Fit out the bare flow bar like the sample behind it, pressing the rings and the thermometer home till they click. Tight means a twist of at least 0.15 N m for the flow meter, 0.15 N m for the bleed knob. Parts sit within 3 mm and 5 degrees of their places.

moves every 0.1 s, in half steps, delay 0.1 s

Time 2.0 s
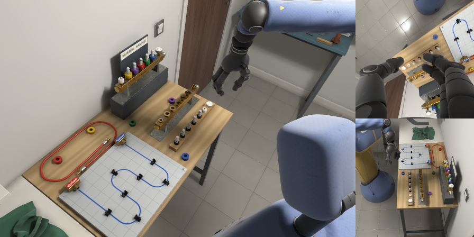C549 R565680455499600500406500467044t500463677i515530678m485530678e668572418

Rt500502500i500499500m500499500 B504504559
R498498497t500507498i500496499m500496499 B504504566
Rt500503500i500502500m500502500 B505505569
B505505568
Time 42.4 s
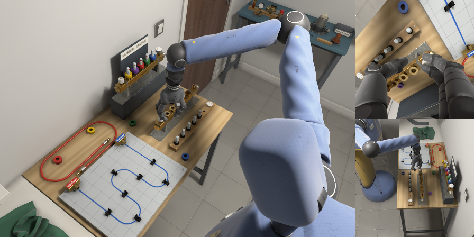C549 R513736463500600500405500468032t500472676i515527678m485527678e615614466

R537500486500406497500e532512499
R533500488500410500500e536514499
R533502488500410500500e532508497
R532506489499410498500e529504496
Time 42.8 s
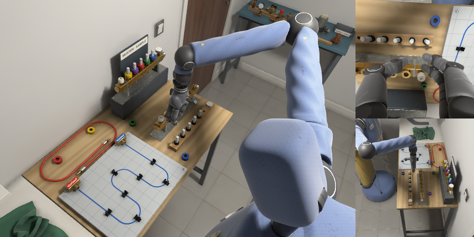C549 R521736461500600500449500414033t500472676i515527678m485527678e623615465

R532514489499408498500e522506496
R526520491500408500500e518506497
R521526492500412500500
R514534492500440500500
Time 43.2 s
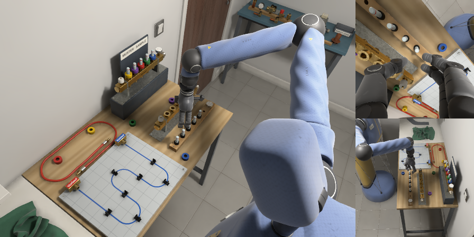C549 R528739459500600500516500401033t500472676i515527678m485527678e628615464

R511538495500470500500
R505536496500488500500
R500526497e503530508
R499512496e502526506
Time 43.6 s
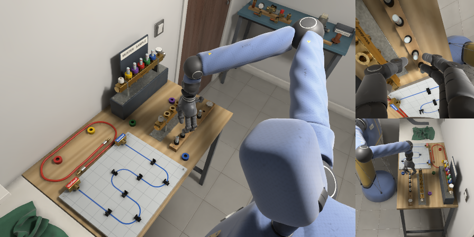C549 R530748459500600500545500411033t500472676i515527678m485527678e628619466

hold
hold
hold
R500510497
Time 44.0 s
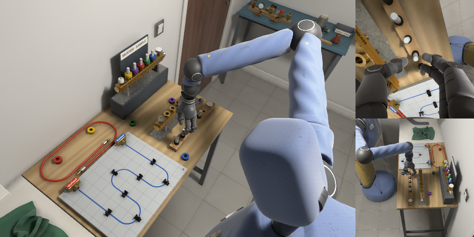C549 R530750459500600500545500411033t500472676i515527678m485527678e628622466

R500526497
R500536497
R499538498e499536508
R500536497e504550509
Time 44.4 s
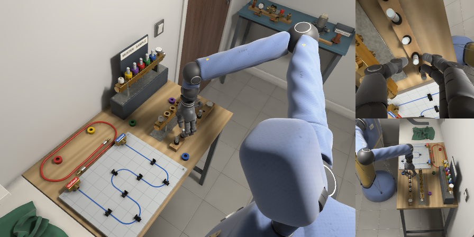C549 R530756459500600500545500411033t500472676i515527678m485527678e627624467

R500530497e500542507
R500524497e501526504
R499516496
R500508497
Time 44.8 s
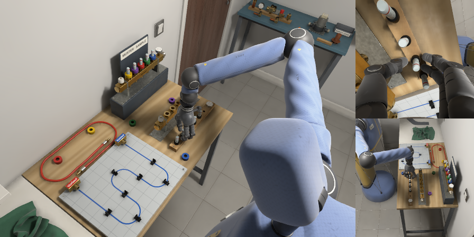C549 R530763459500600500545500411033t500472676i515527678m485527678e627632469

R500500497
hold
hold
Rt500504500i500496500m500495500
R499496496500502500500
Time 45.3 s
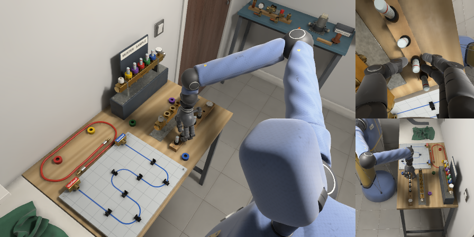C549 R530764459500600500545500411033t500472676i515527678m485527678e627633469

Ri500496500
R500498497502498499500t500504500i500496500m500495500
Ri500496500m500495500
R500498497500498500500t500504500i500496500m500495500
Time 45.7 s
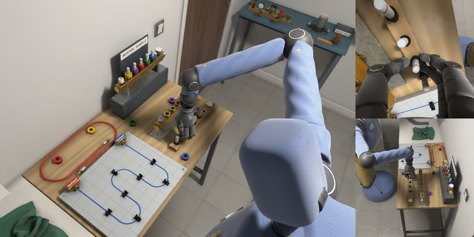C549 R530764459500600501545500411022t500477676i515522678m485521678e627633469

R500496497500498500500t500504500i500496500m500495500
R500496497500498500500t500499500i500496500m500499500
R498496497500498500500t500498500i500496500
Rt500504499i500498500m500496499
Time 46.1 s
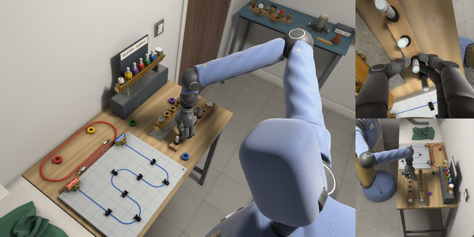C549 R530764459500600500546500411018t500478676i515518678m485518678e627632469

Rt500514495i500493497m500489496
R500498497t500515495i500491496m500489496
Rt500515494i500489495m500488495
Rt500515494i500488495m500487495
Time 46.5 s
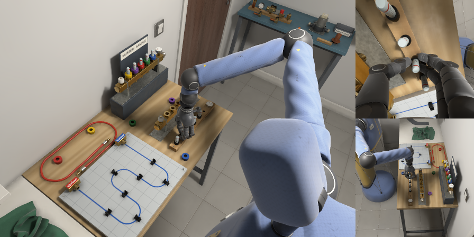C549 R530764459500600500547500411014t500480676i515517677m485516678e626632469

R500488497
R500472497t500516494
R499454498
R496440501
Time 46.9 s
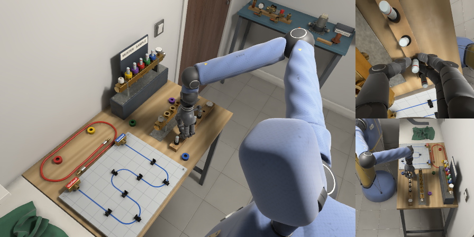C549 R530761459500600500547500411013t500480676i515516677m485516677e627632469

R493436510500482500500t500518493i500487495m500486495e507472493
R486446522500448500500t500520491i500485494m500484494e500466493
R482458530499422498500t500522490i500483493m500482493
R482470530499414498500
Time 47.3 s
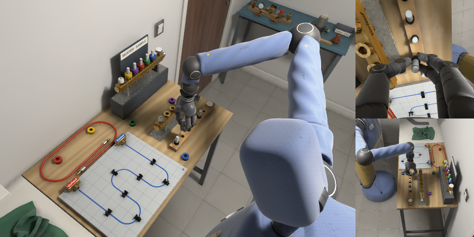C549 R528748462500600500568500426013t500481676i515516677m485516678e629625467

R484478529500412500500e489484498
R486480528500412500500e486480498
R484478529500412500500e482482499
R483478527500412500500e486480498
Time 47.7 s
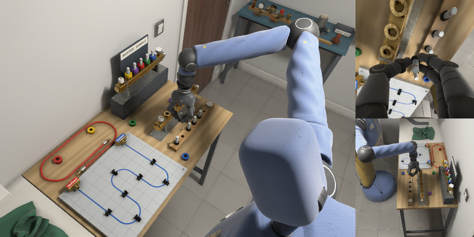C549 R525744469500600500599500483013t500481676i515516677m485516678e625620467

R483478527501412502500e483482497
R483480527503412500500e483482497
R486480528500412500500e480482497
R486480528500412500500e480482497
